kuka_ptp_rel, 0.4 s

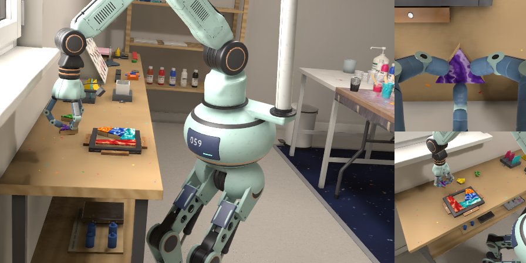R joints 16 33 93 4 45 -37, 498 -145 58, 1 0 -100, 95 32 1, 28, tips 0 -23 133, 19 10 133, -19 11 132. Torso joints 233. Base. Camera 1357 1045 499, -74 -61 -28, -65 75 10

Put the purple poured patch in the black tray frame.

PTP_REL {A1 1.11, A2 -4.60, A3 8.26, A4 0.97, A5 -3.67, A6 35.69}
GRIP(13.1)
